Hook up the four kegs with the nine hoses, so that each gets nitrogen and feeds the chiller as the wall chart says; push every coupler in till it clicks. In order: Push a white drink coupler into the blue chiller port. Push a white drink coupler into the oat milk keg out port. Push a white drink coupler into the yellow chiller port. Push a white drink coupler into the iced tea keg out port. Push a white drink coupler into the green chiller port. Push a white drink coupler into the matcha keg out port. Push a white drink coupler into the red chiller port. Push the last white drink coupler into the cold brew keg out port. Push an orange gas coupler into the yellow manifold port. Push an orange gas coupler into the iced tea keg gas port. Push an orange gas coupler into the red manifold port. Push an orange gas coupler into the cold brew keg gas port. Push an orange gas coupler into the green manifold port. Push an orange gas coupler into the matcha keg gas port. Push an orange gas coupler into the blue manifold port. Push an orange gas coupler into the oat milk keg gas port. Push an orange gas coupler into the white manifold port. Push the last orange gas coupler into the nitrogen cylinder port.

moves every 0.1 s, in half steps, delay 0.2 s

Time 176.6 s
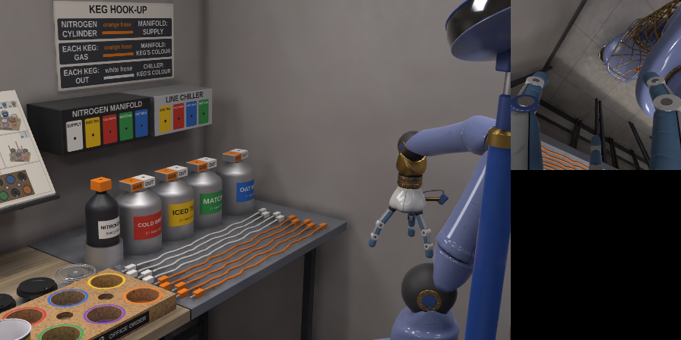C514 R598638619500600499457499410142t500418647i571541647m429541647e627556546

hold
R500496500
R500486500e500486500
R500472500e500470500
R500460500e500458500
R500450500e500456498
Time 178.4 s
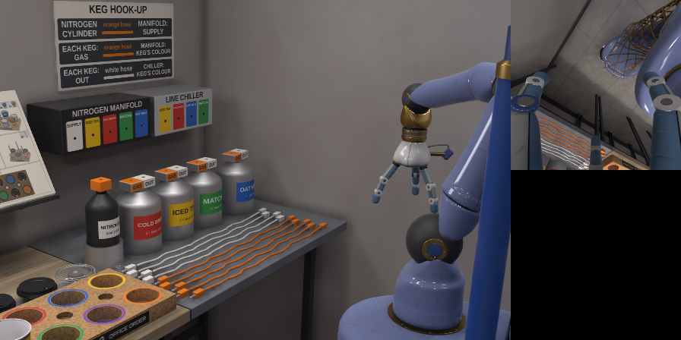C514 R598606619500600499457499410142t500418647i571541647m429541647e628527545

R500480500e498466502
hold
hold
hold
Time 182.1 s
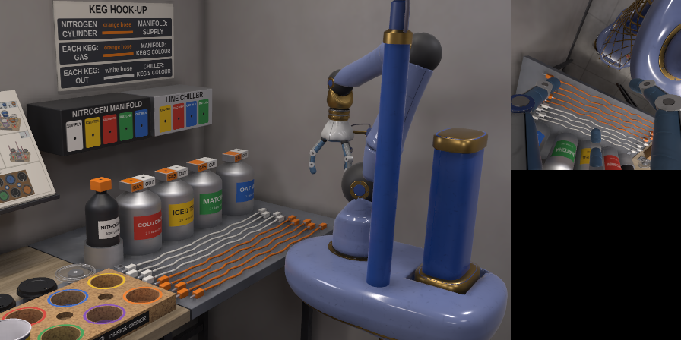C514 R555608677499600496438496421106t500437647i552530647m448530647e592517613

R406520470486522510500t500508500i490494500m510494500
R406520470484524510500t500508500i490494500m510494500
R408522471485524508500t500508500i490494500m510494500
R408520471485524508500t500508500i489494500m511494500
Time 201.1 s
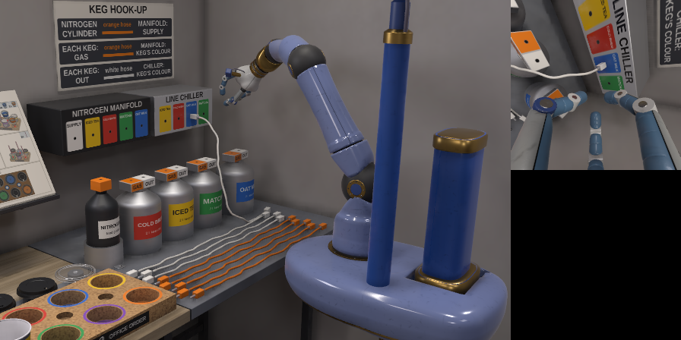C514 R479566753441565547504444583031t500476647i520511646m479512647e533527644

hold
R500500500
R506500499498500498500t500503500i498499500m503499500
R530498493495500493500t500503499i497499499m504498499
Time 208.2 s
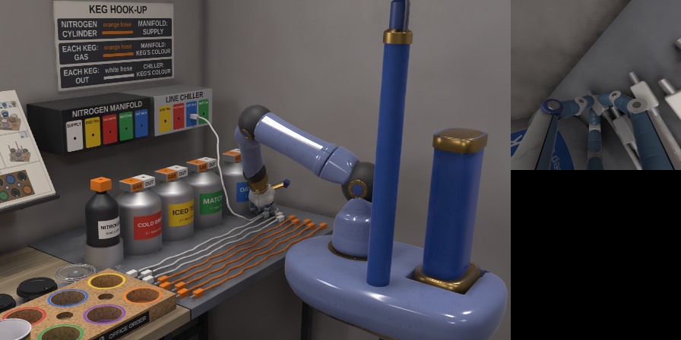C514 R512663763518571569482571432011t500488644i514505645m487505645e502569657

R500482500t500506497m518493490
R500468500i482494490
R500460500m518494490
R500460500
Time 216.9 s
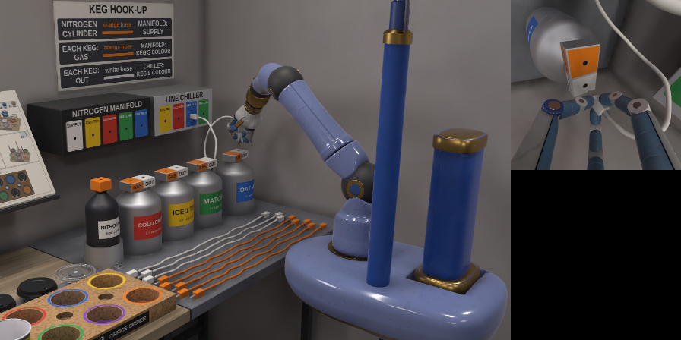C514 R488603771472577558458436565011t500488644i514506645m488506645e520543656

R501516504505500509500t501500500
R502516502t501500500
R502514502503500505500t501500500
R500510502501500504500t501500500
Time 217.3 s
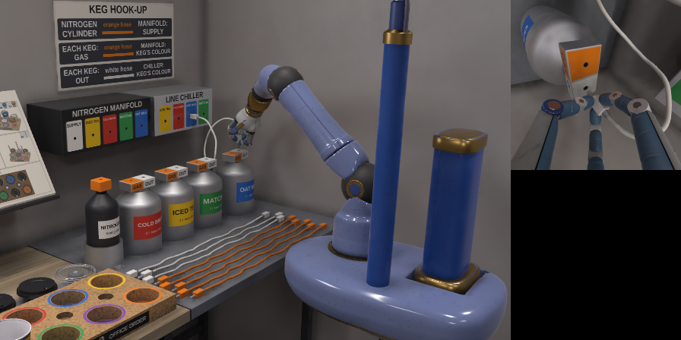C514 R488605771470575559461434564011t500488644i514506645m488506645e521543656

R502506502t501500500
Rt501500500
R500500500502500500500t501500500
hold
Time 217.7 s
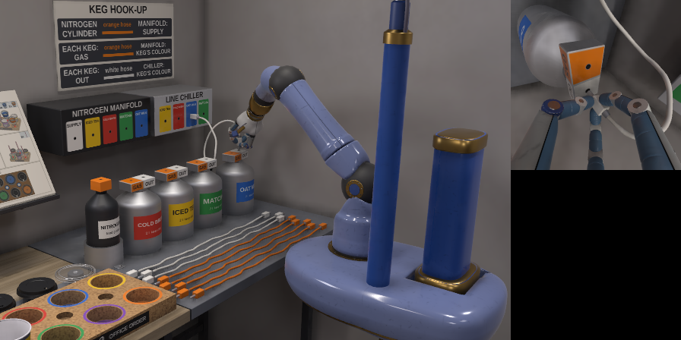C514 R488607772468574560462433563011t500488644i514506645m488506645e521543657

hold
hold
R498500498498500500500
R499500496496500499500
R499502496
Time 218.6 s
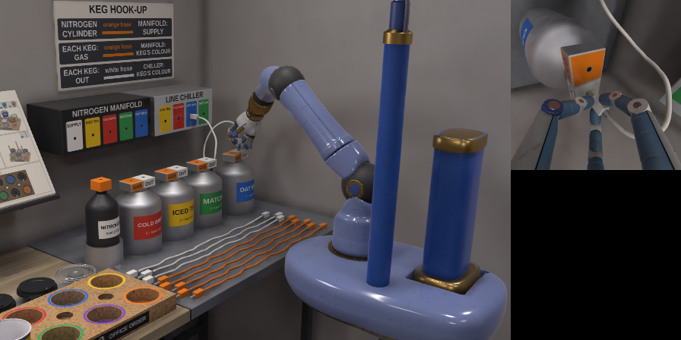C514 R488608771468574559462433564011t500488644i514506645m488506645e521543657

Rt501500500
Rt501500500
Rt501500500m521495488
R500504500498500500500t501503499i472493482m526492483
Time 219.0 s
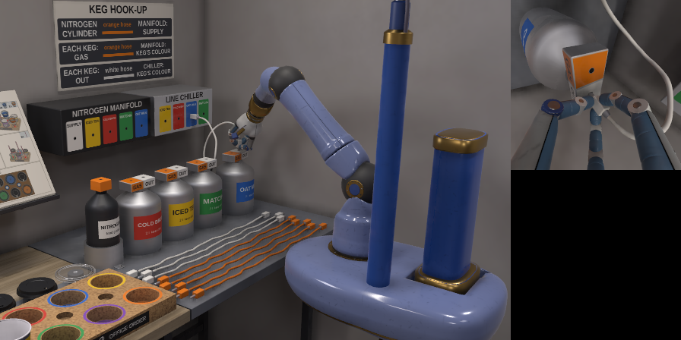C514 R488609771468574559462433564011t500489644i514506645m488507645e521543657

R498506500496500497500t501512494i463487470m534486472
R498510502494500497500t501514492i462486467m536485469
R498516502494500497500t501513493i462486467
R499520504494500497500t501511494m536485469
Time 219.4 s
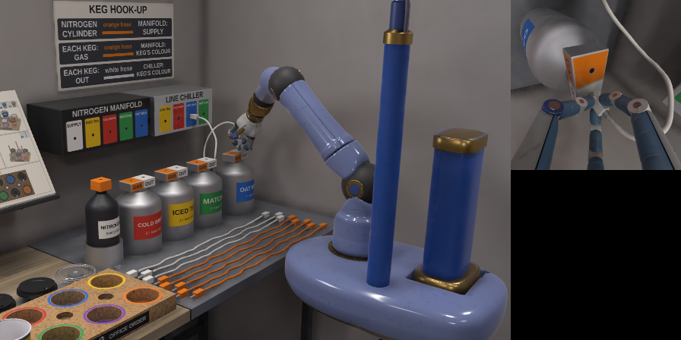C514 R488609771469575558461434565009t500491643i513506644m488506644e520544658

R500520502494500497500t501511494i463488469
R499524504494500497500t501510495i463488471m536486470
R497526504t501510495m535486471
R497524504t501509495
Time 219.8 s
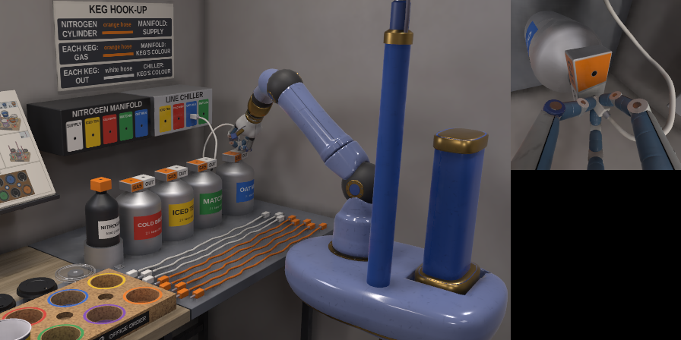C514 R488611771470577556460437567008t500492642i513506644m488506644e520546659

R497522504496500499500t501509495
Rt500518487i468483474m532482474
R497520504
hold
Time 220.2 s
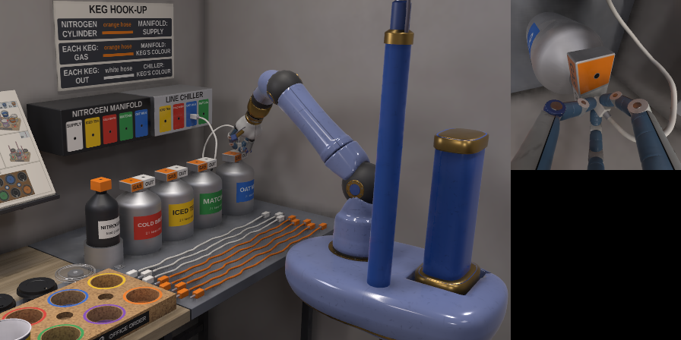C514 R488612771470578555460437567008t500492642i513507644m488507644e520546660

Rt500513491i475486482m525486482
R499514504t500504497i491495495m510495495
R499508504t500499500i500500501m500501500
R497506504498500498500t500498501i501501500m499501500
R497504504t500497501i501501500m499502500
R502496498t500496501i501502500m499502500
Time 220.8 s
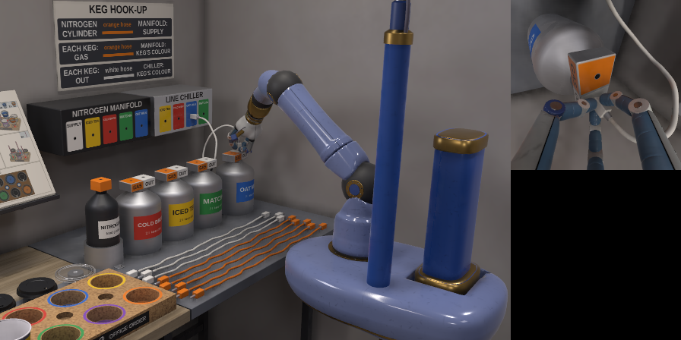C514 R488612771471579554460438568009t500493641i515507645m487506645e520546660

R506486489t500494501i502502500m498502500
R512470478i502502500m498502500
R517450470t500500501i499500500m501500500
R520428467t500499501m501500500
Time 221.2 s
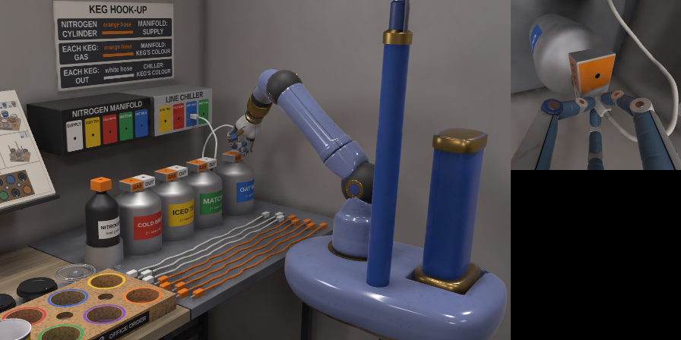C514 R488610770471579554460439568016t500488642i517508645m485508645e521543657

R521408469500498498500t500496503i499500501m499501501
R525392470501494492500t500493503i500501501e516466462
R531390469503490484500t500494503i501502501
R548412457505484470500t500496502m498501501
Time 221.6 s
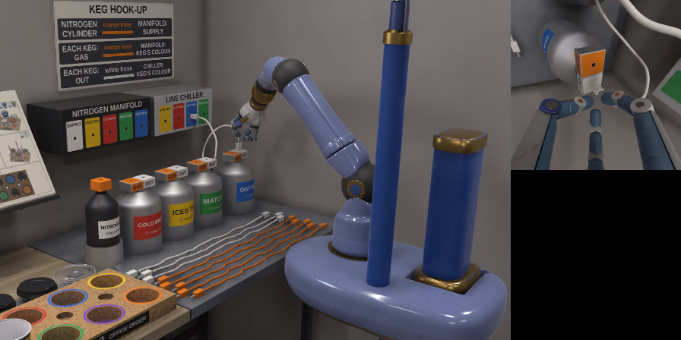C514 R493594763471579555459438567018t500486644i516509646m485509645e525535649

R568440444504476460500
R573468439501474454500t500498501
R568488442498474451500
R561498449494476450500
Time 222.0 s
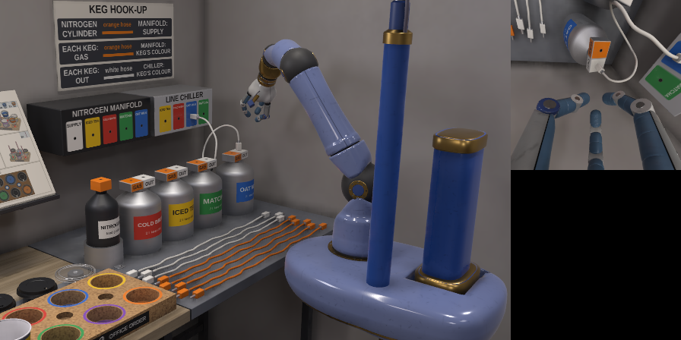C514 R504578753481582554438447558023t500481646i517510646m483510646e530527638

R559502451490476450500e496494473
R554512454488476449500
R550526455488474451500
R541546462489472454500
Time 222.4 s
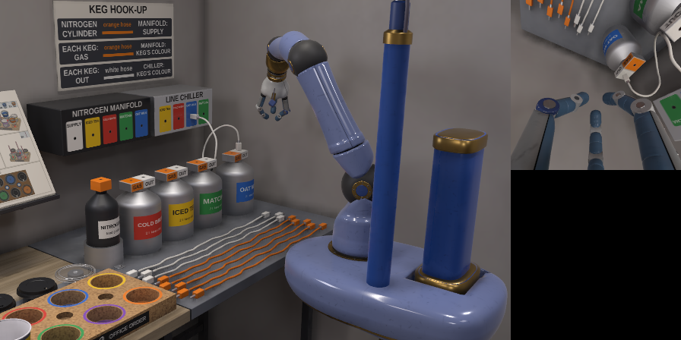C514 R516578743498587549417471548024t500479647i517510646m483510646e532525633

R533564469491468456500
R520580479493464458500
R508590485494462461500
R502596488496460463500
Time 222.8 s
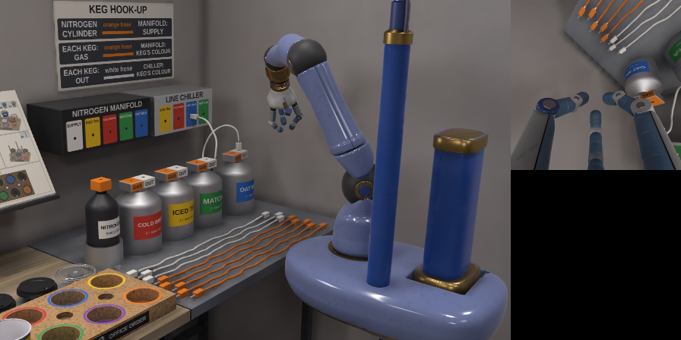C514 R526589735519587545404507526024t500479647i517510646m482510646e530524628

R502598490496460465500e460524499
R501596492492462464500e452532506
R499598492490462462500e447540512
R499598492486466461500e445546515
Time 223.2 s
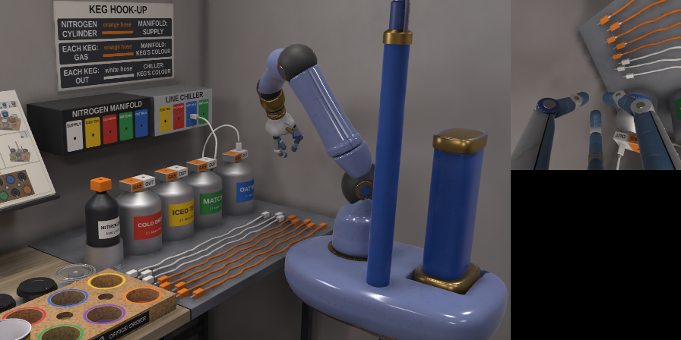C514 R527609733528583548406533498024t500479647i517510646m482510646e522530628

R499598492484468459500
R492602499482470459500
R481606505482472461500
R462600520481476465500
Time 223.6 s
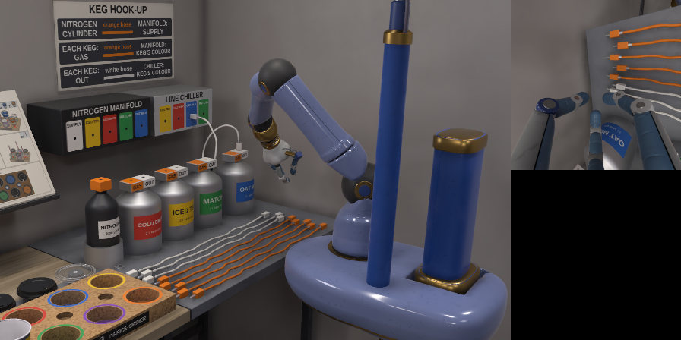C514 R527627731538579549420554475024t500479647i517510646m482510646e513538631

R441592537483478469500
R425580551489486482500
R420566554e475590553
R436546544e485570540
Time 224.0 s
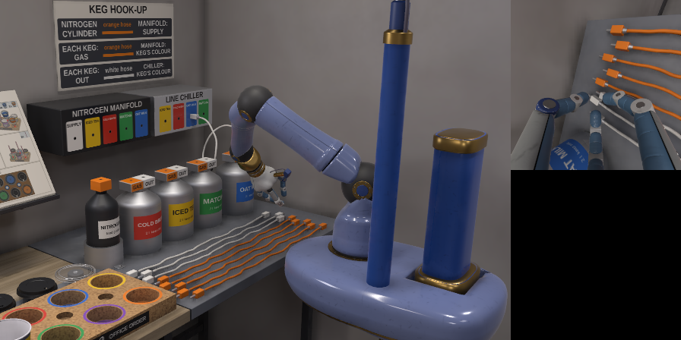C514 R518649737551572546446569452024t500479647i517510646m482510646e499562644

R459528530
R481510515
hold
R498498500
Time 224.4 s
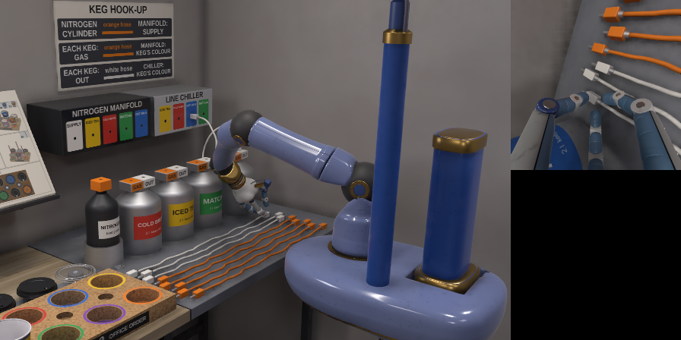C514 R507658745552572546447570451024t500479647i517510646m482510646e497572650

hold
R502498502500498500500
R509498510498490500500
R515500519498480502500
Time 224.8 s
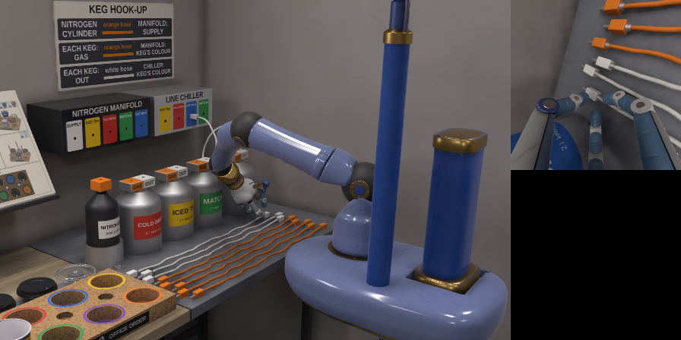C514 R506658745551572547447569452024t500479647i517510646m482510646e497572650

R520502526500480502500
R520506526502486500500
R515514519502492500500
R507518509
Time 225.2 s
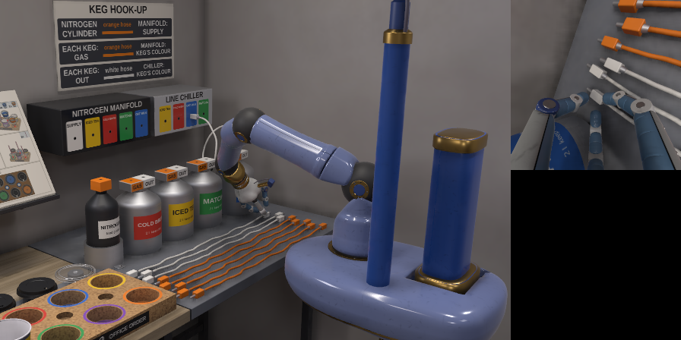C514 R509658749545573552452569445024t500479647i517510646m482510646e499570652

R504516503
R500514500
R500510500
R500506500
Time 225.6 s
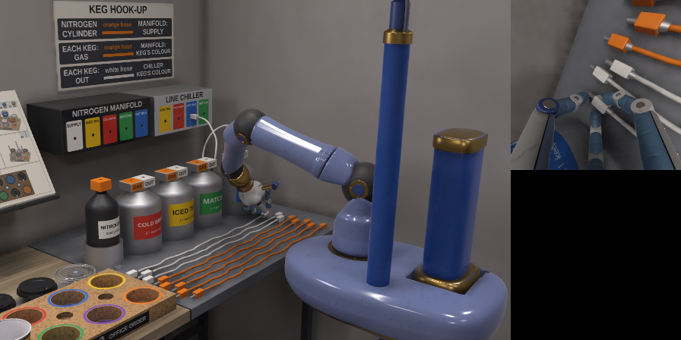C514 R510662751544572553454569444024t500479647i517510646m482510646e498572653

Ri501501501
Rm500502501
Ri501502501
hold
Rt500503500i499501501m502501501
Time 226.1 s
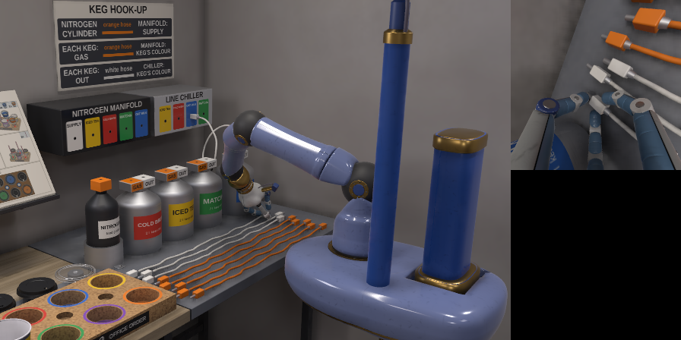C514 R510662751544572553454569444023t500479647i517509646m483509646e498572653

Rt500505500i496499501m504499501
Rt500503499i498500500m502500500
Rt500505498i494498498m506498498
Rt500510496i488494494m512494494
Rt500514494i482491490m518491490
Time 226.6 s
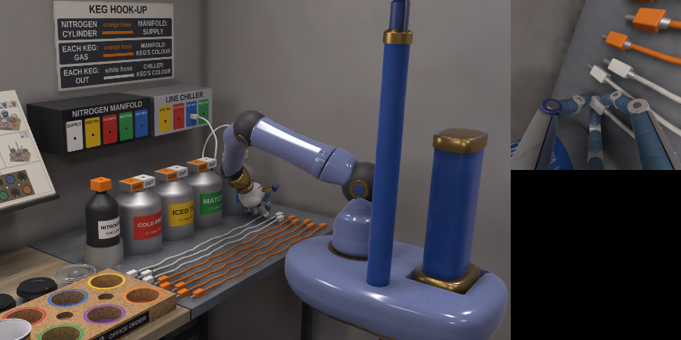C514 R510663751544572553454569444017t500484646i515507646m485507646e498572653

Rt500512494i481491489m519491489
R500492500t500508496i484493491m516493491
R500484500m517493491
R500470500t500508496i483493490m518493490
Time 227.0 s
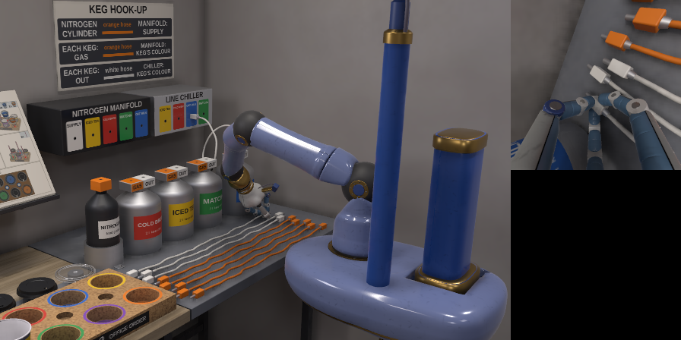C514 R510662751544572553454569444009t500490644i513505645m487505646e498572653

R502460500
R507452495i482492490
R518450489m518492489
R536454476
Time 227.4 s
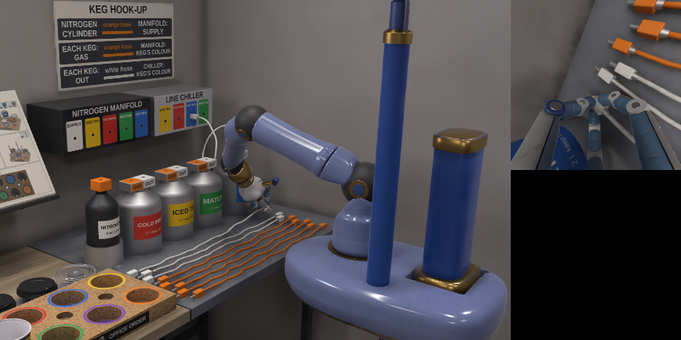C514 R511655751544573553454569444009t500491643i513505645m487505646e500566651

R552464464
R562472455e508454461
R564474456e508460461
R553480462e509468471
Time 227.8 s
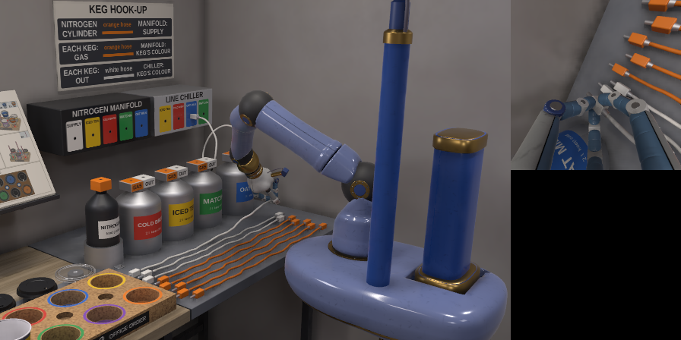C514 R521647744543573553453569444009t500491644i513505645m487505646e502556645

R539486472
R521494485
hold
hold
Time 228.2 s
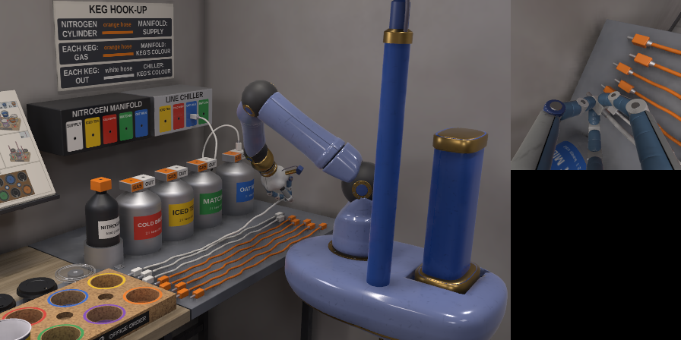C514 R529644738543573553453569444009t500491644i513505645m486505646e504550640

hold
R493474493
R486444484498498498500
R482418473496486499500
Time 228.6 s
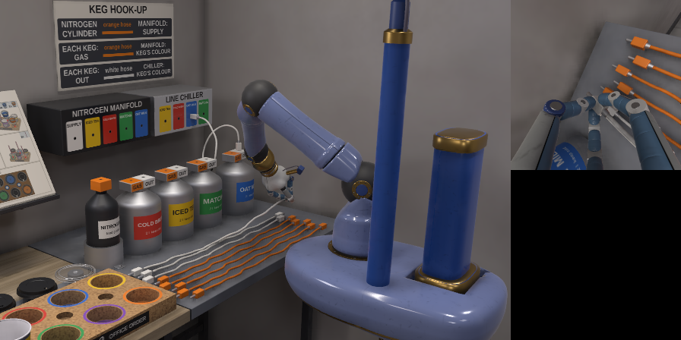C514 R529644738544573553453569444009t500491644i513505645m486505646e504550640

R479404468492474499500m519493489
R477394466488466496500
R477394466485462493500
R477398468484460489500e595432467
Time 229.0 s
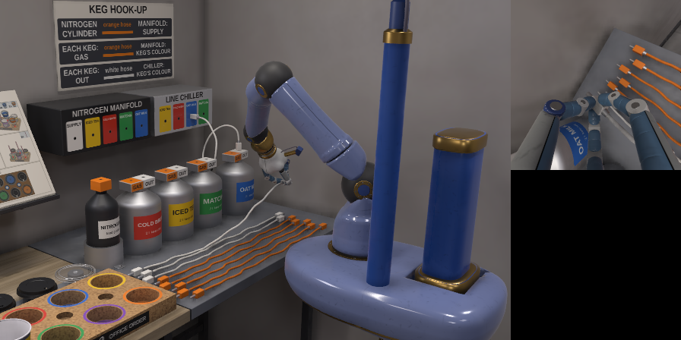C514 R524624731536575555464566434009t500491644i513505645m487505646e517533630

R479404470482462485500e585450475
R478408472481462483500e577462486
R476412474481462483500e570468491
R470416475482460485500e558476493
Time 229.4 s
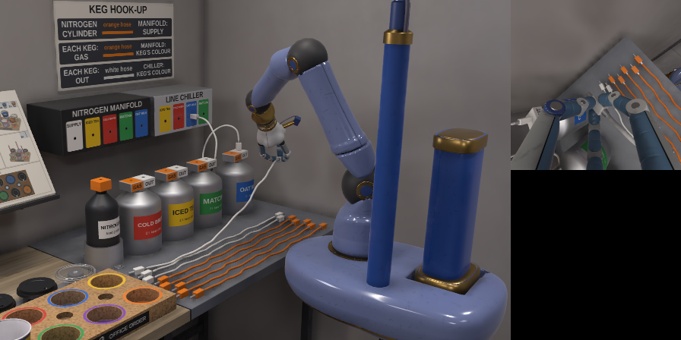C514 R519604724527580554490558419009t500491643i513505645m486505646e536521624

R459424477486458488500
R446436483489456492500
R437448490495454495500
R428462496500454500500
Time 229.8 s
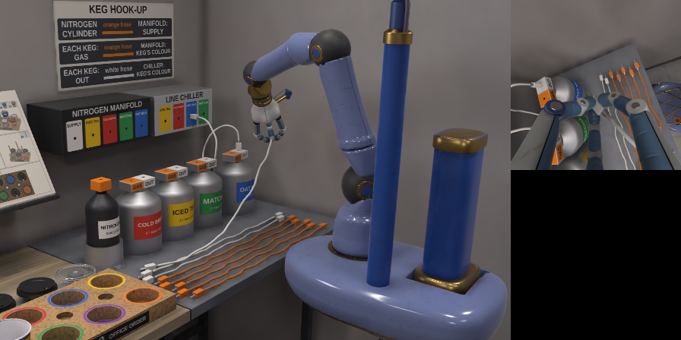C514 R511588720518583553521549415009t500491643i513505645m486505646e546517623

R423474498504454503500
R421480501507454505500
R421482501511456506500
R420484503517458509500t500507496m520494489
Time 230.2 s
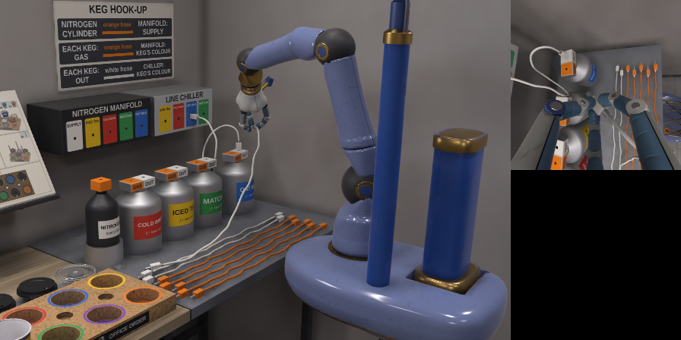C514 R495582719499582557547551428009t500491643i513505645m486505646e548517623

R420484503519458509500
R418484503523458510500
R416486505527460510500
R413490510528464513500
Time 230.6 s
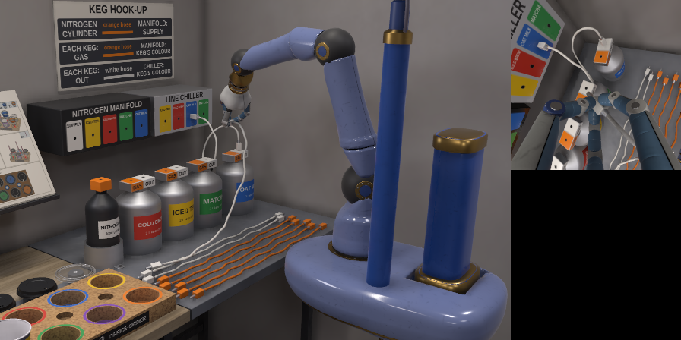C514 R480579720480575563561560448009t500491643i513505645m487505646e547517623

R410498518528468513500
R408512532525474508500e454520531
R408524544517480505500t500506497i482492489e443530550
R410532556e437540565
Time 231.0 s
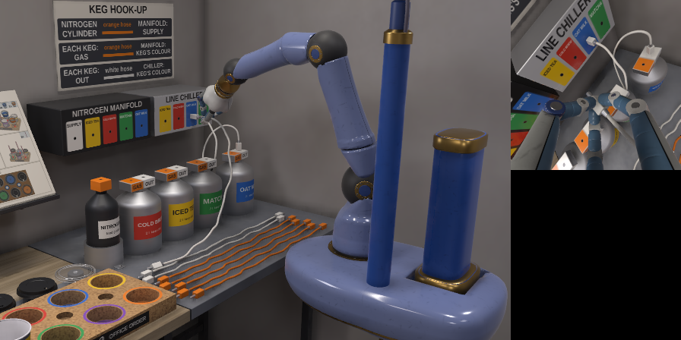C514 R461577723459560569566571477009t500491643i513505645m487505646e543518624

R416532557e440546571
R435526548m520494489e458540560
R460516532501500504500i481493489e477528541
R481506515
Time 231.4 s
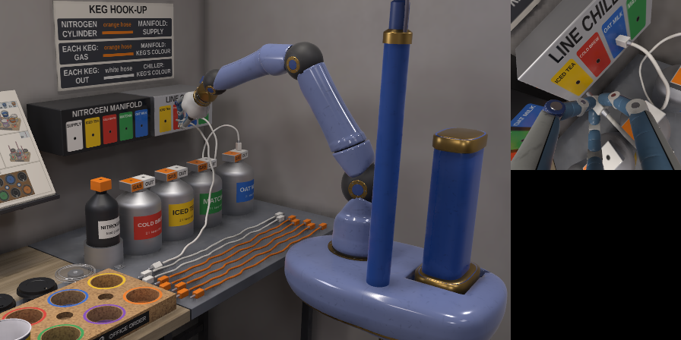C514 R441583735455556569567572485009t500491643i513505645m487505646e529528640

hold
hold
hold
hold
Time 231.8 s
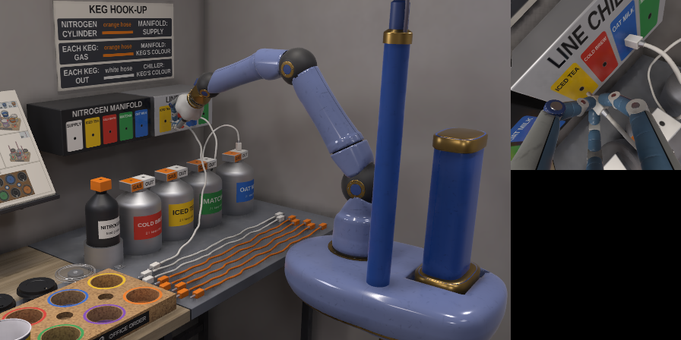C514 R438584737454555569566574486009t500491643i513505645m487505646e527530642

hold
Rt500505497
Rm521495488
hold
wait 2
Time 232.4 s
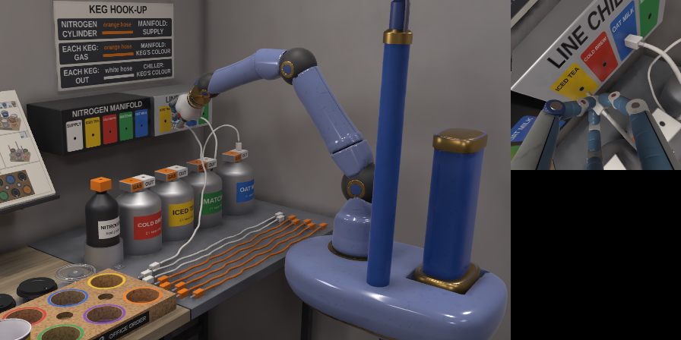C514 R438584737454555569566574486009t500491643i513505645m487505646e527530642

Rt500505498
R493498503498498498500
R487498506
R485500508496498497500
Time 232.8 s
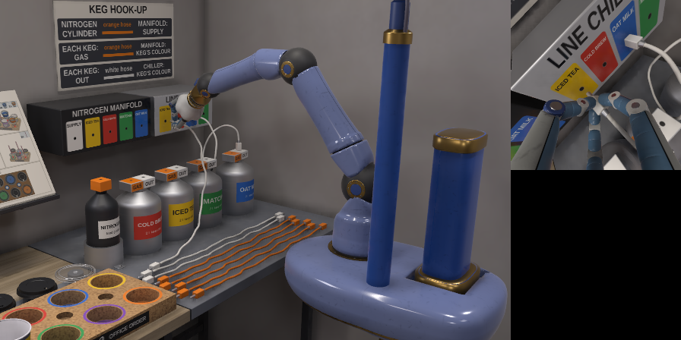C514 R438584737454556569567573486009t500491643i513505645m487505646e527530643

R487500506498498498500e500512524
R489500506498498498500e502510523
R493498505e502506514
R496498501
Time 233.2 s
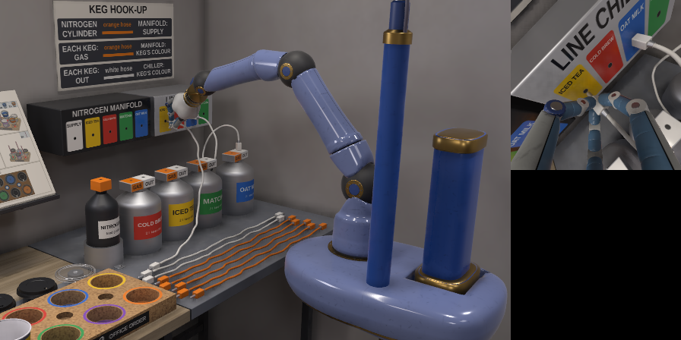C514 R435584738454557568568572486009t500491643i513505645m487505646e527533647

Ri481493488
hold
hold
hold
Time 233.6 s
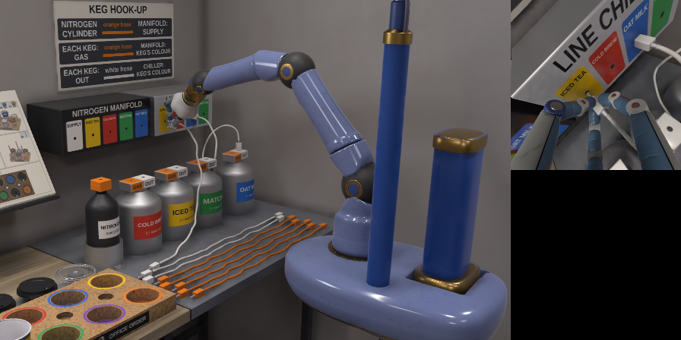C514 R434584739454558567568572486008t500491643i513505645m487505646e527533648

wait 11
R500500500m522495488
hold
R498500500
R495500503
R491500505t500504498
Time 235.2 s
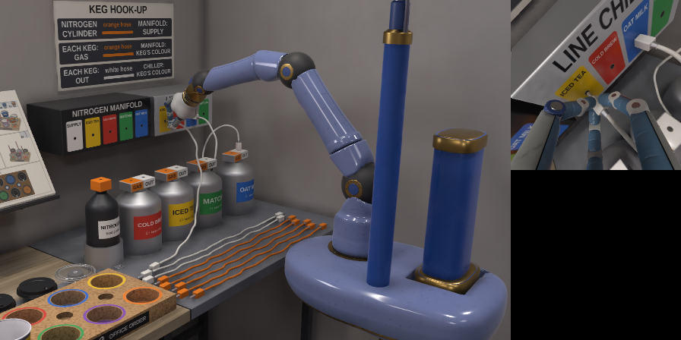C514 R434584739454558567568572486008t500491643i513505645m487505646e527533648

R491500507
hold
R497500504
hold
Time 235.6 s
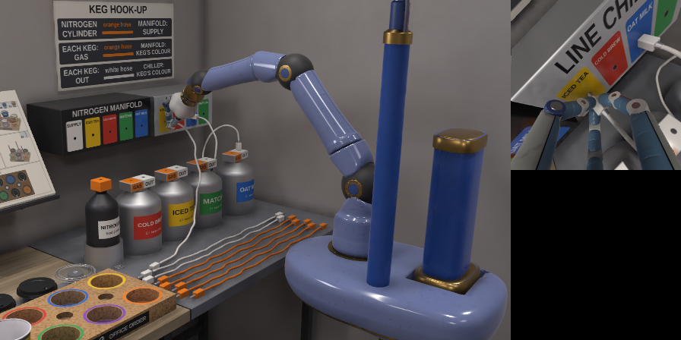C514 R433584739454558567568572486008t500492643i513506645m487506646e526534649

hold
R497502504504498503500t500507496i477491485m525492484
R493502507505496507500t500516490i467485474m534486473
R489502508505496507500t500517489i465484471m536485470
R486504512503498505500m536485470
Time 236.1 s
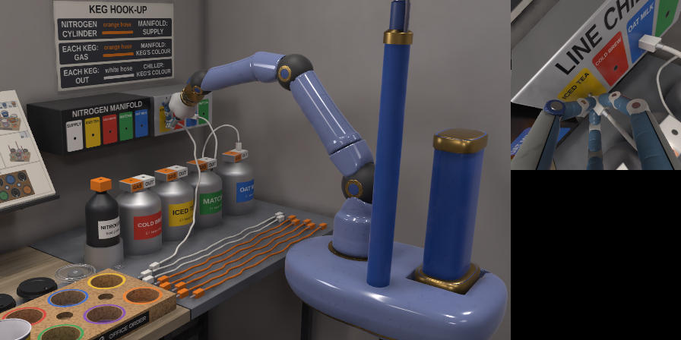C514 R432584740452556568568573487008t500492643i513506645m487506646e526534649

R488504512503498505500m536485469
R486506514i465483471
R483506516502500502500t500514491
R481506515502500502500t500517488i467482473m533482473
